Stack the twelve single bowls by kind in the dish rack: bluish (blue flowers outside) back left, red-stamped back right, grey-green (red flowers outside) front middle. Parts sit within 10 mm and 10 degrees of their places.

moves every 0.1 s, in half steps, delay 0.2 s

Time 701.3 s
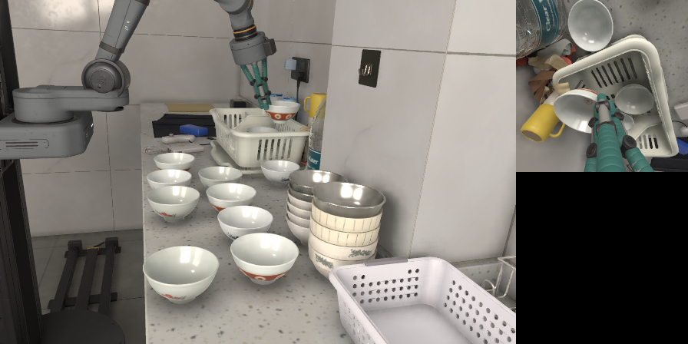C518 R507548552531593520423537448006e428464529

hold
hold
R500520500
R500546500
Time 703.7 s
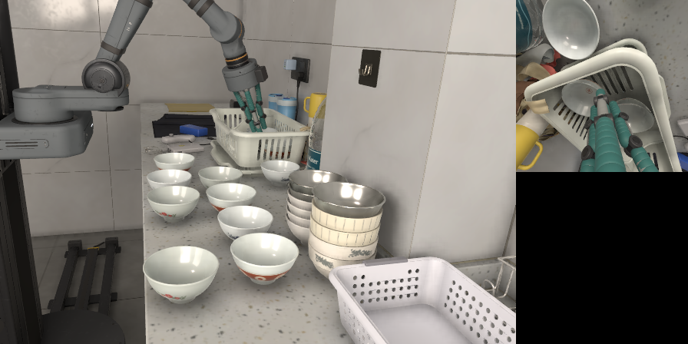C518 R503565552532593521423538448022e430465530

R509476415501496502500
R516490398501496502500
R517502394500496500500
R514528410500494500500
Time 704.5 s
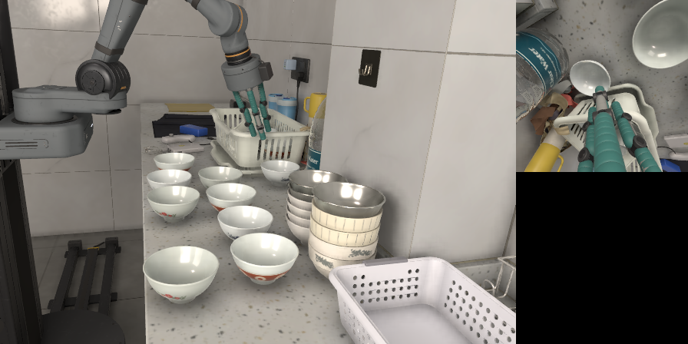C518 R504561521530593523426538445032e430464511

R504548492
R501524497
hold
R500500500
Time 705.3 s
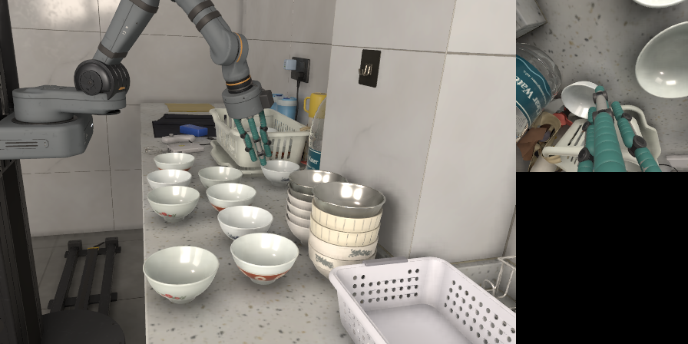C518 R505577516530593523427538443033e440469506

R511538507
R511536507500500500468
R510526505
R506516505
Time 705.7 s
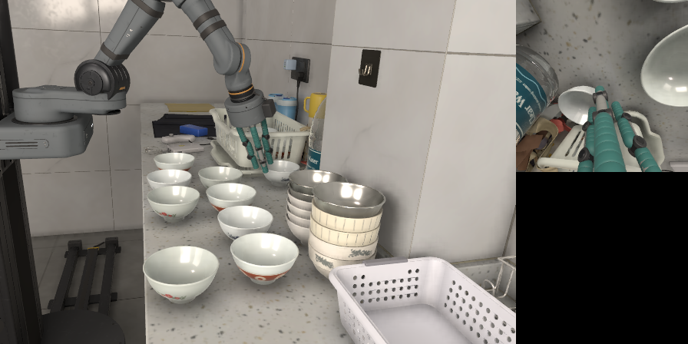C518 R507584517529593523426537443032e444472506

R503508503499500498500
hold
hold
R497488490
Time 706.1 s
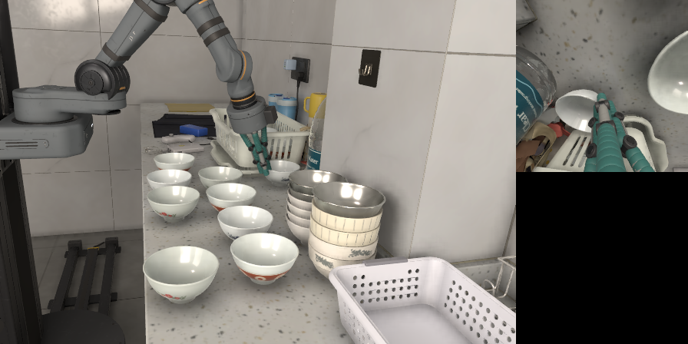C518 R508587518530593523427538443007e447474506

R494474481
R490458469
R489442464500502500500
R491422465500506500500
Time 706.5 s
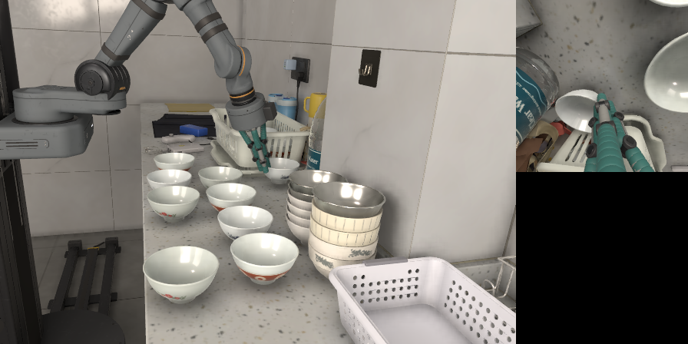C518 R507585516530593523427538443006e445473505

R494406475500510500500
R496398501500512500500
R496400528500514500500
R495410558500516500500
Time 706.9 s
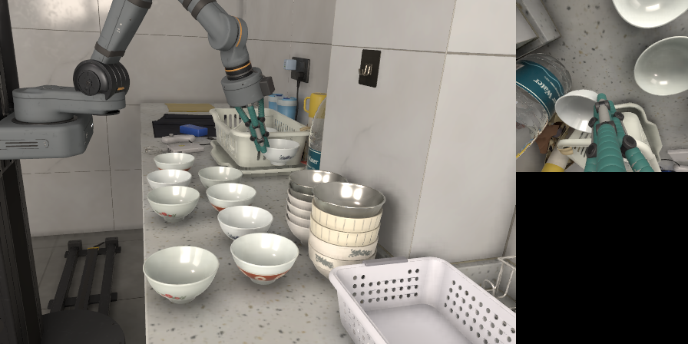C518 R505566509531593521424538447006e435467504

R493424578501518502500
R492442593500518500500
R490456602502516499500
R487472607502516499500
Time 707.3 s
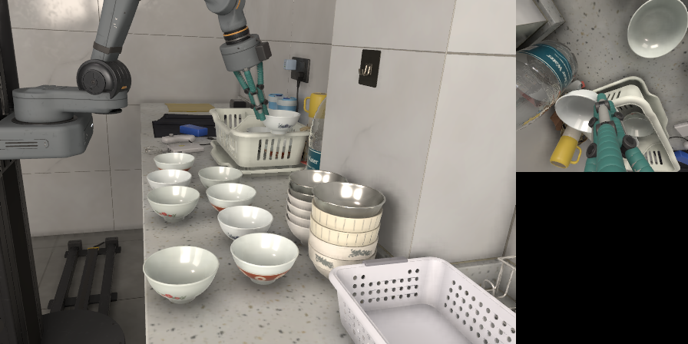C518 R504548521533593517418537457006e424462514

R486484607502516499500
R484494610500516500500e482500556
R484500610500516500500
R484506610502516499500
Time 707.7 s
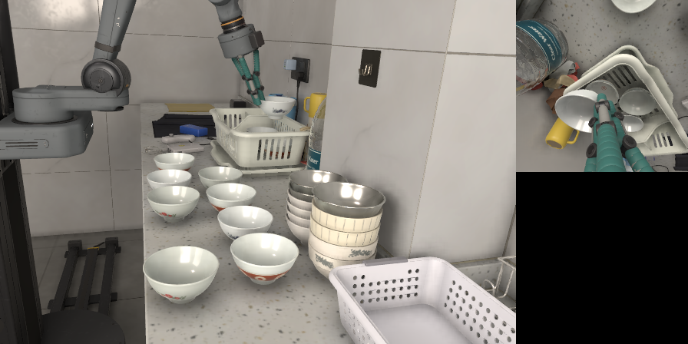C518 R501543544535593513413537467006e418461527

R484508610504516499500
R482508608501516497500
R484508608501514497500
R484508610502514499500
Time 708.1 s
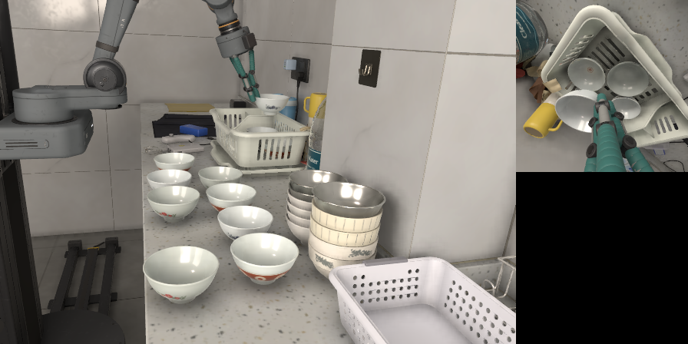C518 R498545567536593509410537478006e417462540

R486508607502514499500
R485510599502512499500
R486514588501510497500
R489512566
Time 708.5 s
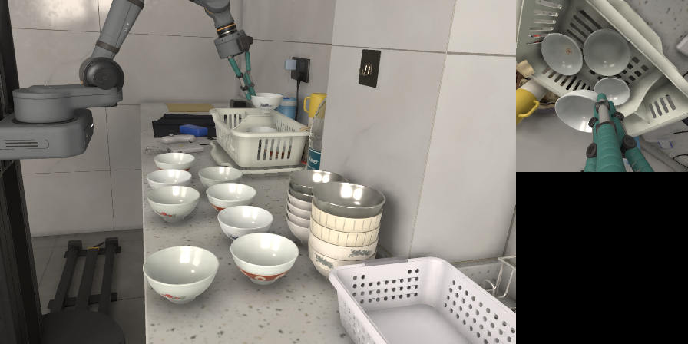C518 R494547590537593505408537488006e417465555

R494508546502502499500
R496502522
hold
hold
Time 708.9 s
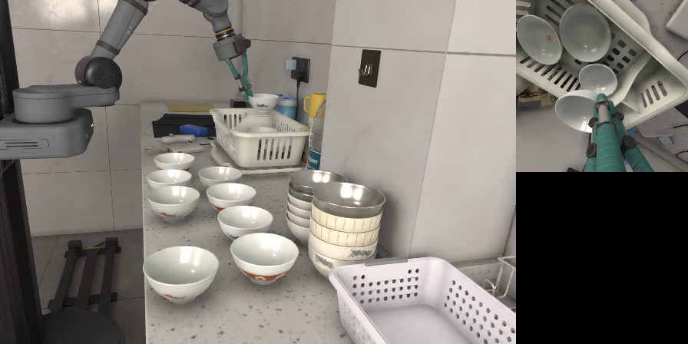C518 R492549603537593503407537492006e418469565

R499498498499500498500
hold
hold
R500518500
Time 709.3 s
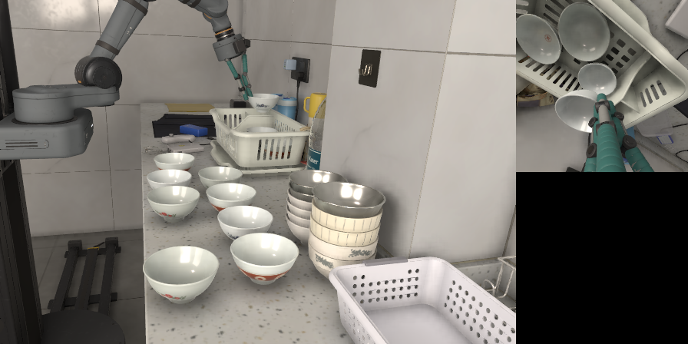C518 R492549604537593504408538492006e418469566

R502540499
R503568501
R501582502
R500580500
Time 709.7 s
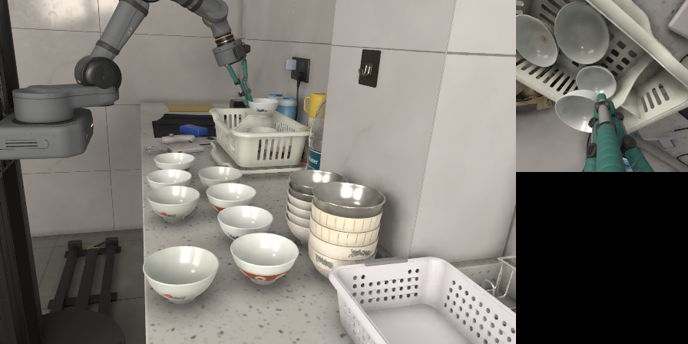C518 R492555603538593504408538492006e419470566

R500564500
R500544500
R500530500
R500518500
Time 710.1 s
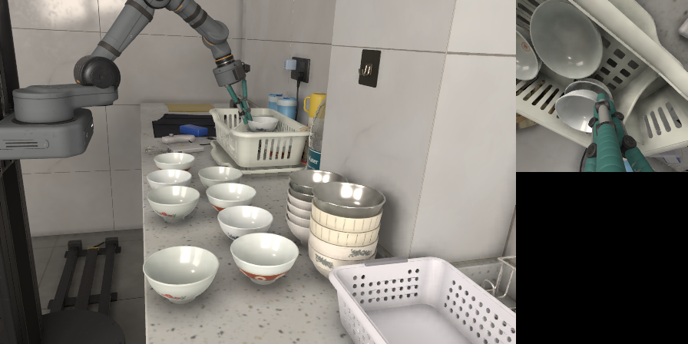C518 R493570604537593504408538492006e423473570

R499512498500500500515
R499506498
hold
hold
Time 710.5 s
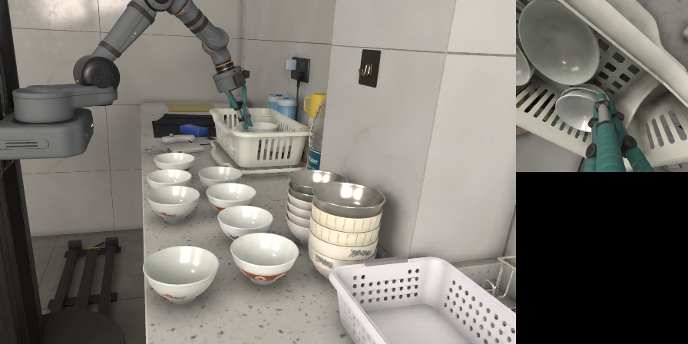C518 R493575604537593504408538492011e424475572

hold
hold
R492482500
R483460499
R474438498
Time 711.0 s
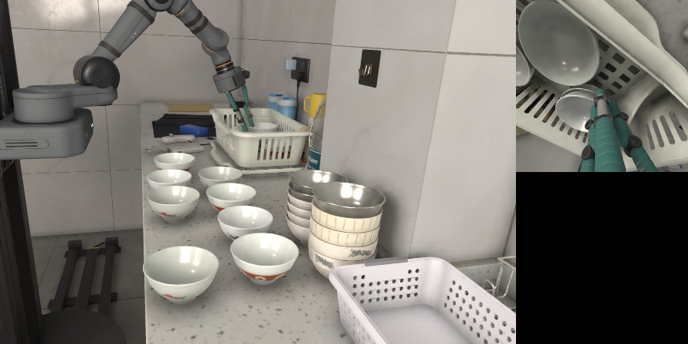C518 R492575604538593504408538492021e424475572

R469426495498500501511
R470434484498494501500
R475452468500488500500
R482470436501482502500
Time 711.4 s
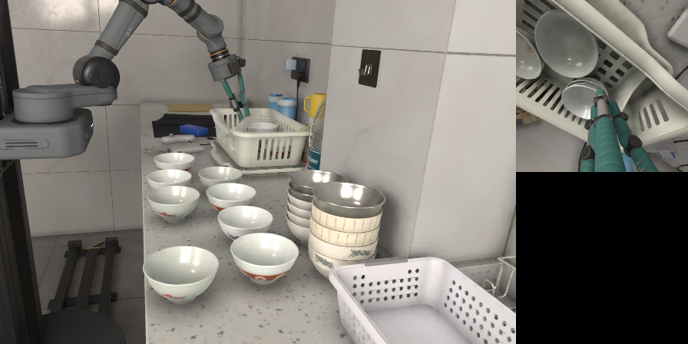C518 R488563603538592504408538492023e417470568

R486482408499478503500
R484490390499472503500
R482494388498470501500
R481498386498468501500
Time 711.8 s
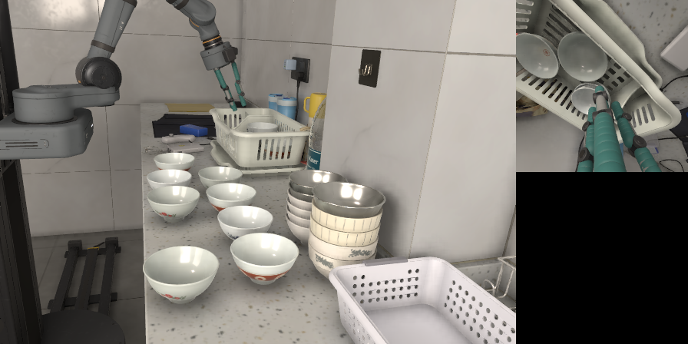C518 R483555591537592508410538481032e410463556

R482502388499466503500
R483508386499464503500
R483510386501464502500e498496400
R482512388501464502500
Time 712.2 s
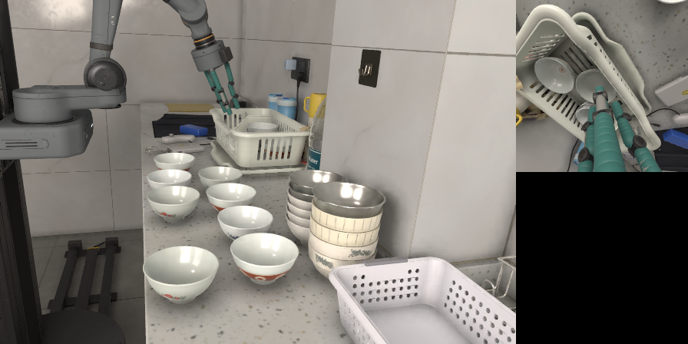C518 R479554567535592516417538459032e404459536

R483514386499464503500
R483518386499464503500
R484518390501464502500
R484518390501464502500
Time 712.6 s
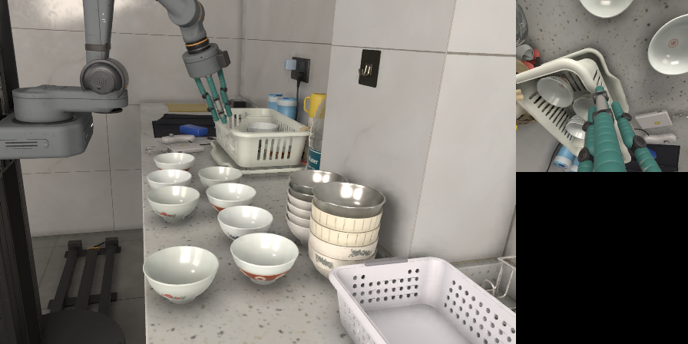C518 R476557542529592524431538439032e403459516

R484518388498462501500
R482518388498462501500
R482518388500464500500
R484520388500464500500
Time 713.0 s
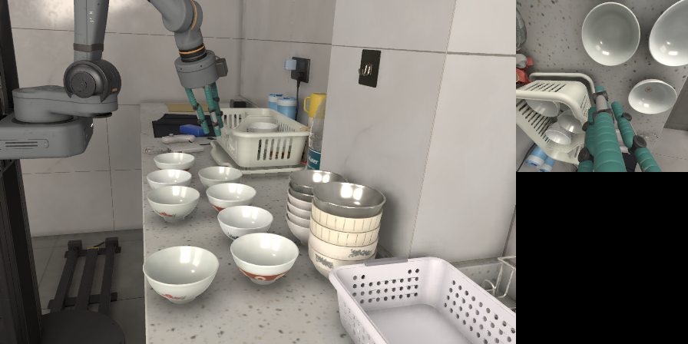C518 R472561518521593531449538423032e408459500

R483522386498464501500
R482522388498464501500
R482520390498466501500
R482522388498466501500
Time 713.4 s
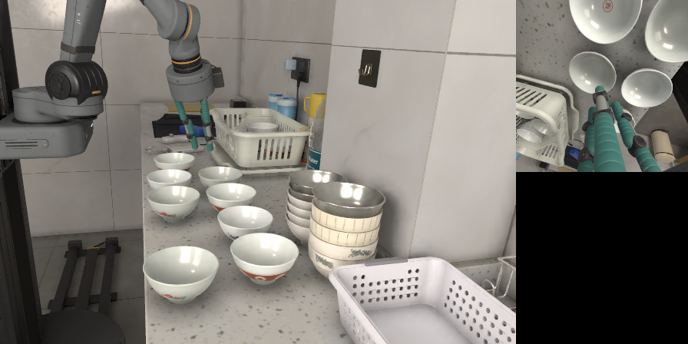C518 R469564497513592536469538413032e414462484

R484522390498466501500
R484522388497468499500
R482522390497472499500
R483520394498474501500
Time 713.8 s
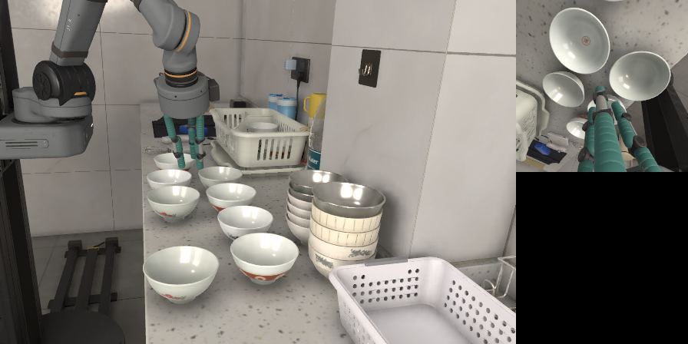C518 R465569470501592538495538408032e421468467

R486518408500478500500
R490522436500482500500
R492524463497486499500
R498514486
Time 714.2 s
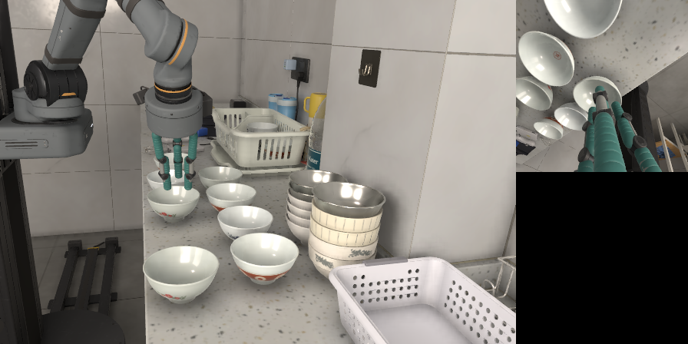C518 R461573448494592538513538409032e425477453

hold
R500500500
hold
R501502502
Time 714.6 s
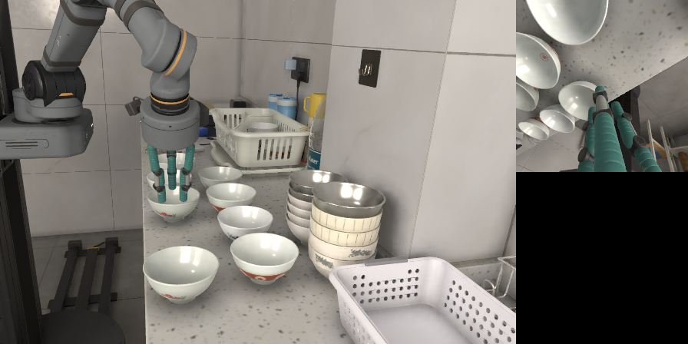C518 R460577443492593537519538409032e426480449

R500516508
R501530516
R502536518
R500534515500500500468
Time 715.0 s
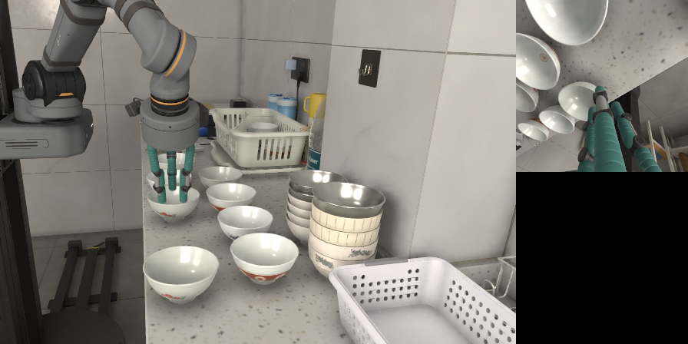C518 R460578444493593537519537409032e426480449

R499528511
R498518507
R499508504
hold
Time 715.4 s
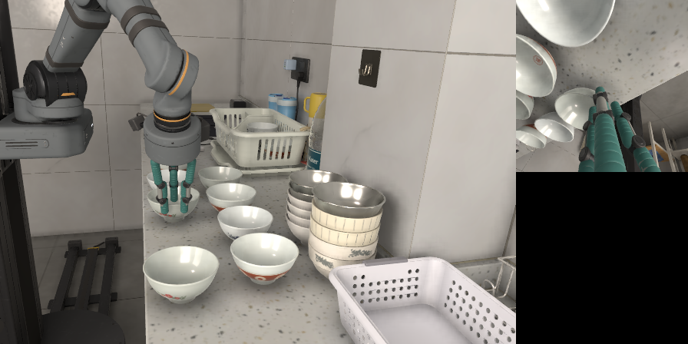C518 R460585447492593537519538409026e428481449

hold
hold
hold
hold
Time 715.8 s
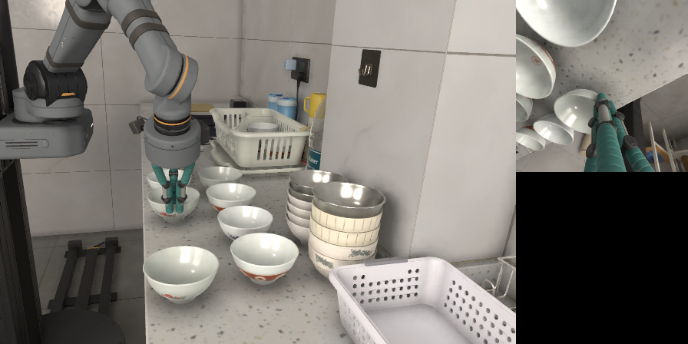C518 R460586448492593537519537409007e429481450

R498486501
R497470505
R502454520
R509442535
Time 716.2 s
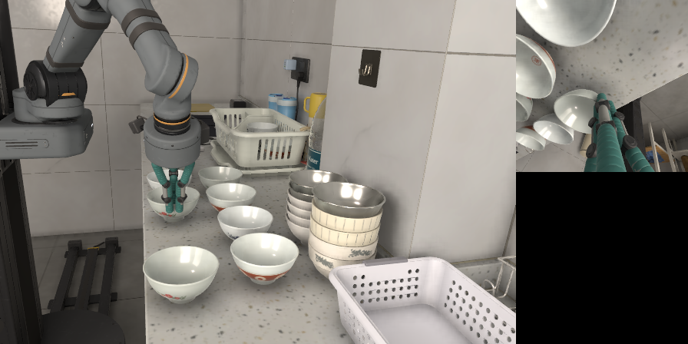C518 R460585447493593536519537409007e428481450

R518434557
R526434576503502501500
R530440589503504501500
R532448595503504501500
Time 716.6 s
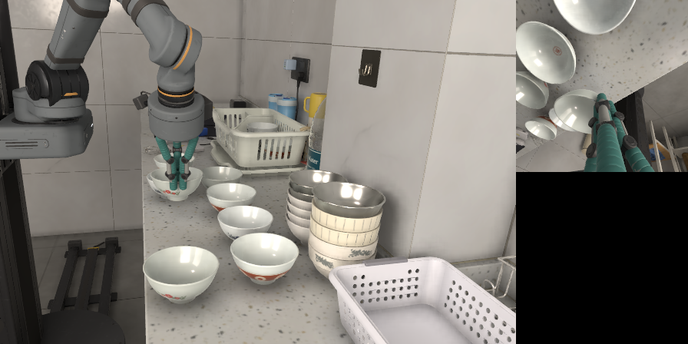C518 R462574455493593536519537409007e425474458

R531454597503504501500
R529456598503504501500
R527456600502504499500
R526458603502504499500
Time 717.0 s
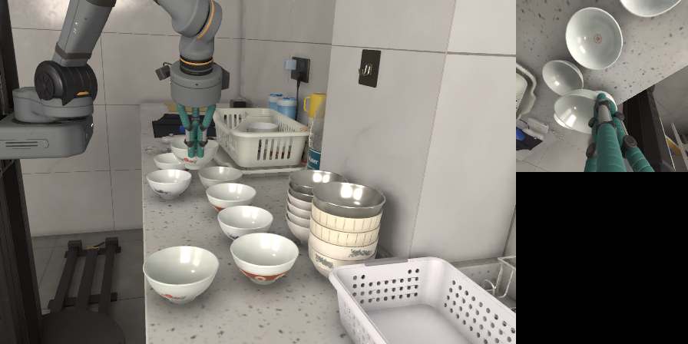C518 R468562474494593536516537408007e424468471

R526462603502504499500
R526464601503504501500
R528466602503504501500
R528470602502504499500e507498544
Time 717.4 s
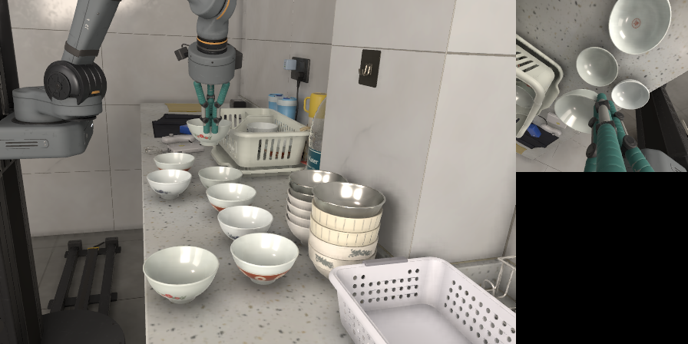C518 R474553496495593536513537408007e424465484

R529474604502504499500e511500543
R531476606502504499500
R534484607502504499500
R534492607502506499500
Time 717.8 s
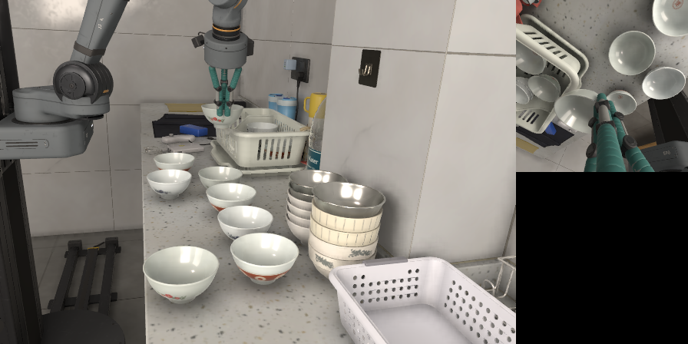C518 R480547518496593537510537408007e426464494

R536498606
R534504602502504499500
R533512597502504499500
R530518587501504497500
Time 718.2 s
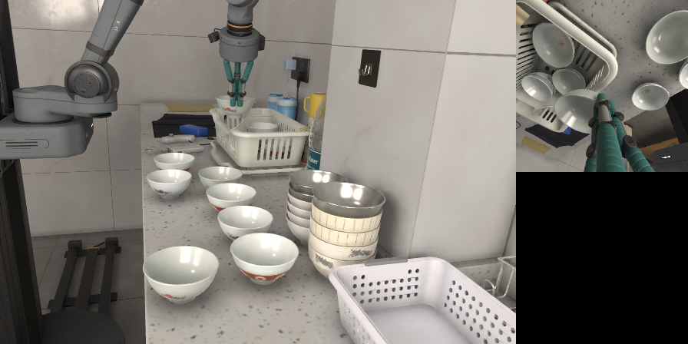C518 R487545541496593537507537407007e432466506

R521516567
R513510542
R508504518
hold
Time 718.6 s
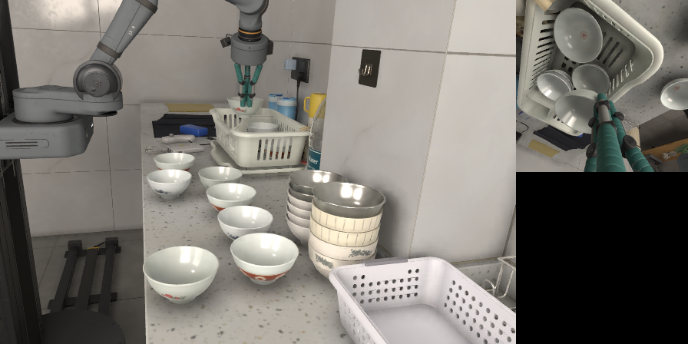C518 R493548560497593536505536407007e439469517

hold
hold
R501518502
R499540503
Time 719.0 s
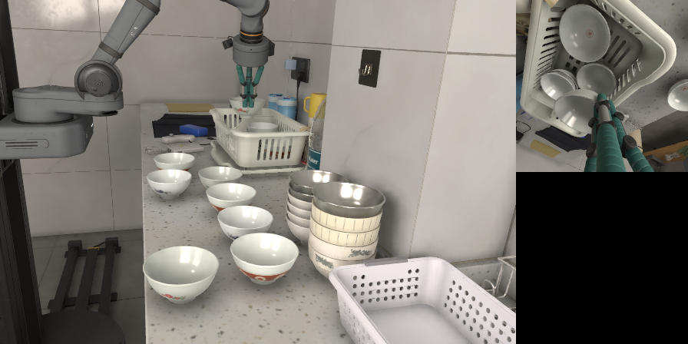C518 R494549563498593537505537407007e439470519

R499566503502500499500
R500580500
R500578500
R500564500
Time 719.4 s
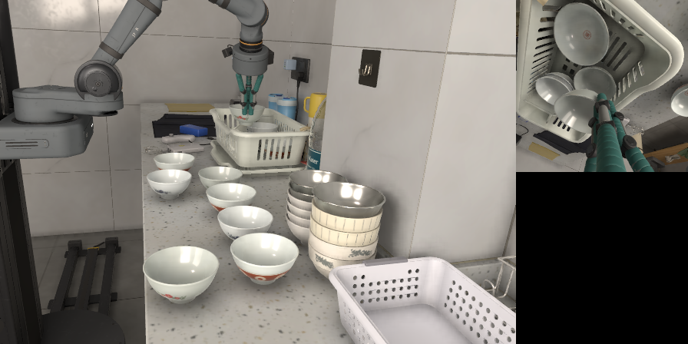C518 R494557563498593537505537407007e441471519

R500546500
R499532498
R499518498
R500512500500500500514
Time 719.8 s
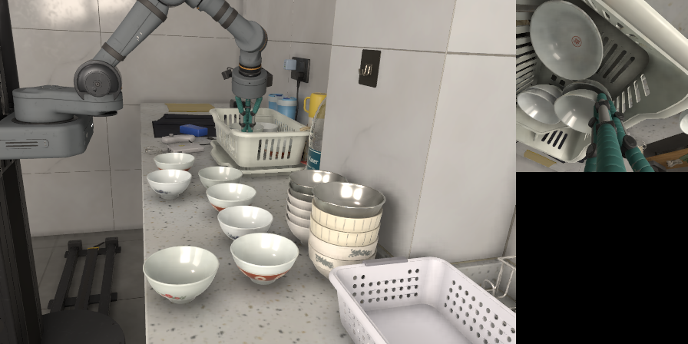C518 R494571564498593537505538407007e445474520

hold
hold
hold
hold
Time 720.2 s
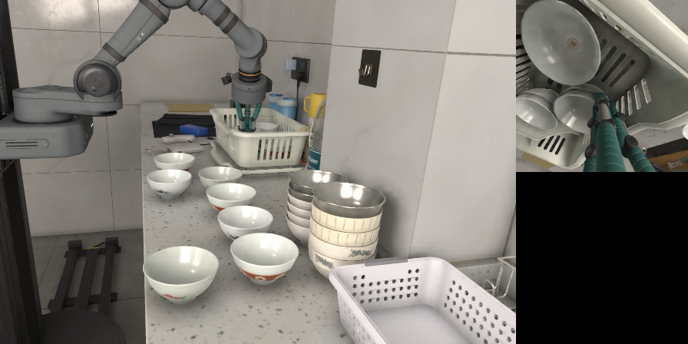C518 R494574563498593537505537407014e447475521

hold
R500484494
R502464485
R502440474
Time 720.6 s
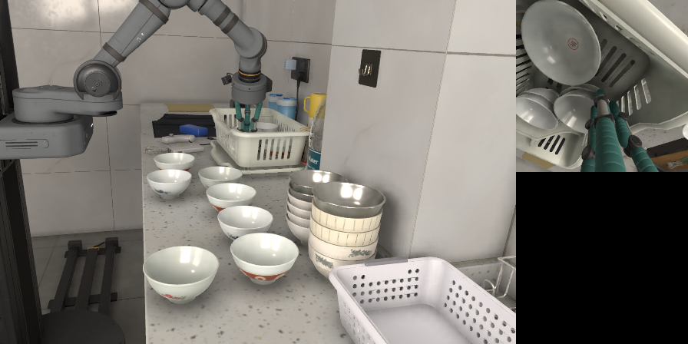C518 R494574563498593537505537407021e447475521

R499430469500500500511
R493438464
R486452456
R473468439501500502500
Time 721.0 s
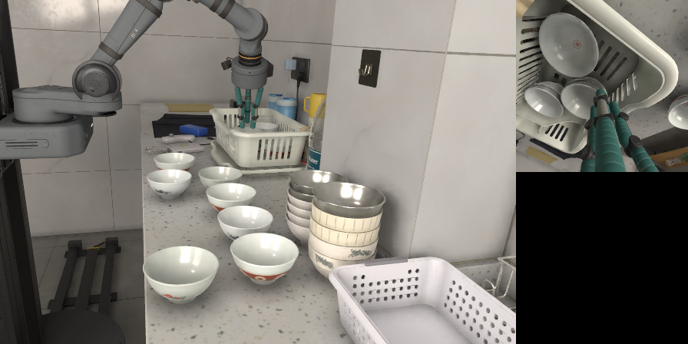C518 R494561558499593538505538407025e442471517

R456482420
R446492410
R446500408
R446510408499500503500
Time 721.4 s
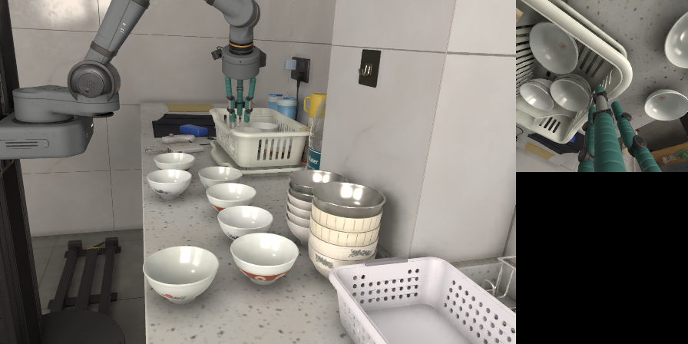C518 R489556546499593538505538408032e434467509

R448520407
R447528406
R446532408499500503500
R448532407
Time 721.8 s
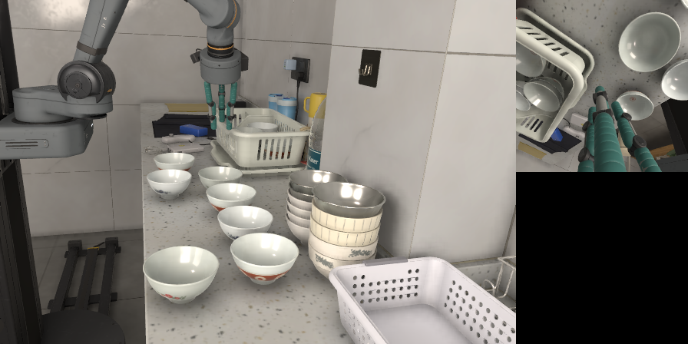C518 R476558523499593538504538408032e424463498

R448530409498502501500
R448530409
R448530409
R448532409499500503500
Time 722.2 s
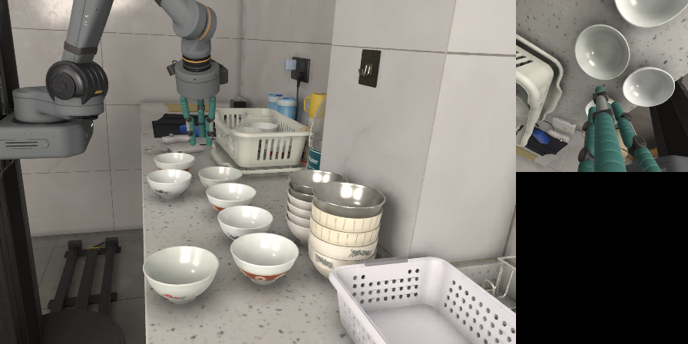C518 R466564506499593538504538408032e418462487

R449532411
R453530418
R459528431
R471528455
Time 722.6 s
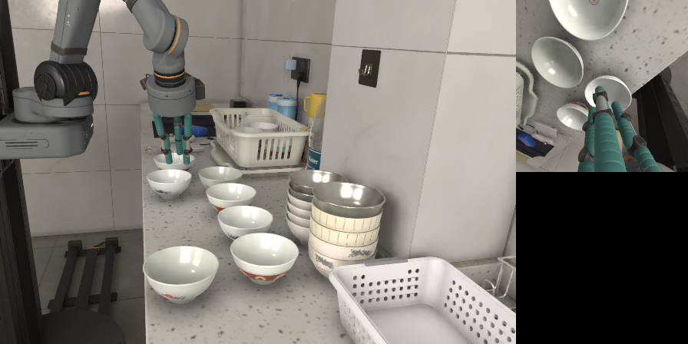C518 R455570487499592538503538408032e414463476

R483526480
R494518495
hold
R500500500
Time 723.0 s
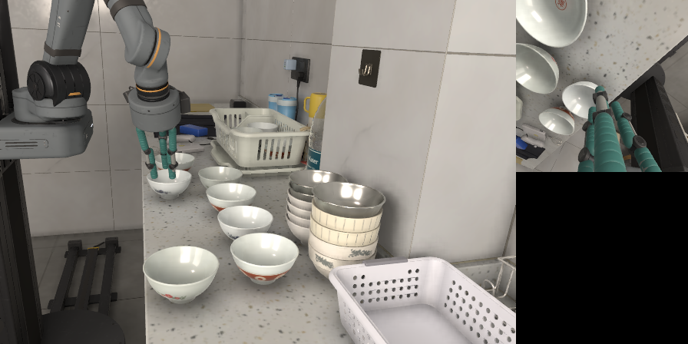C518 R448576476499592538503538408032e414465469

hold
R501502502
R500516506
R499530511
R500536515
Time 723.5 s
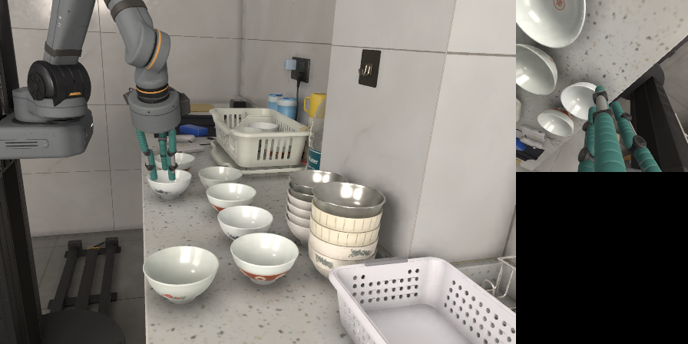C518 R448577476499593537503538407032e415465469

R500532513500502500468
R499526511
R500518506
hold
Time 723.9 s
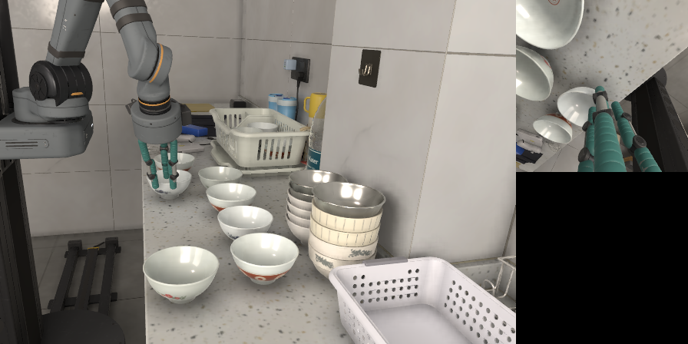C518 R448584479499593538503538407032e419467468

hold
hold
R500500500
hold
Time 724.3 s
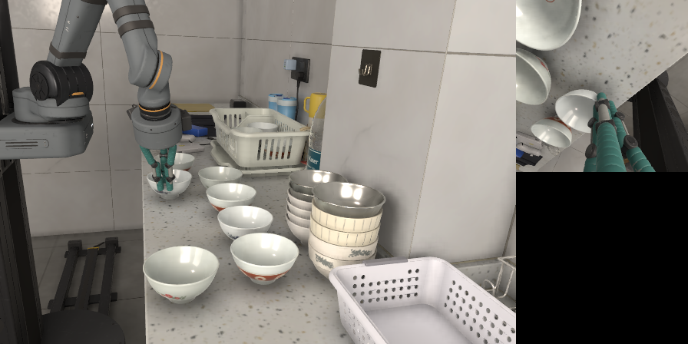C518 R448587480499593538502538407009e421468467

hold
R497490509
R496476520
R500458534e464480532
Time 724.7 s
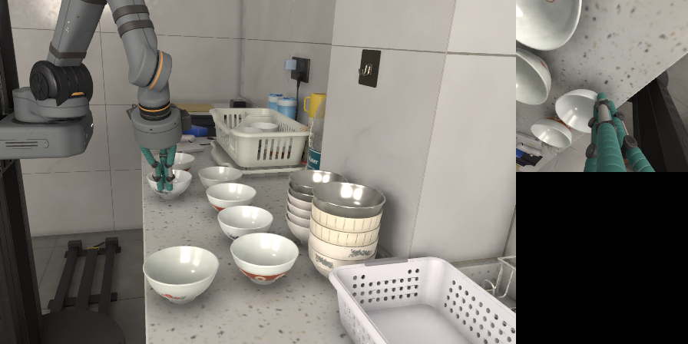C518 R448587480499593538502538407008e421468467

R506444546500504500500e456476541
R517432562502514499500
R527428578503524501500
R530432589503530501500
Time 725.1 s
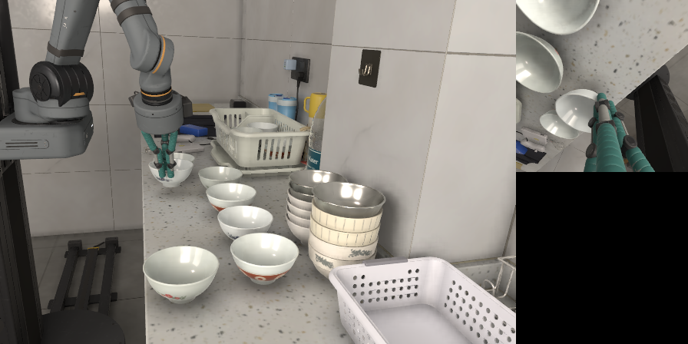C518 R448578486500593536501536407008e414464474

R529438593502534499500
R528444594504536499500
R526444595504536501500
R526444597504536501500
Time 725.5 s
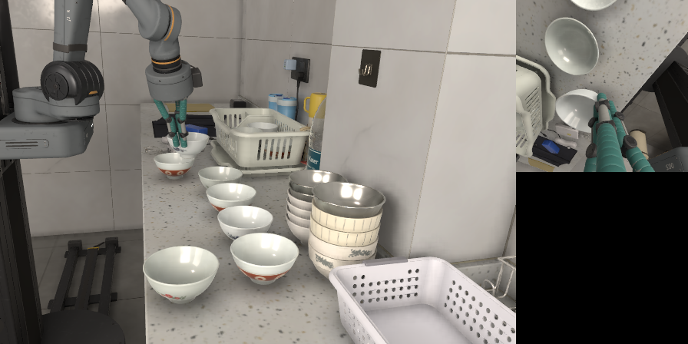C518 R454564504508593535481536409008e402459489

R528448596503538501500
R530454595502540499500
R532460595502540499500
R534470594502538499500
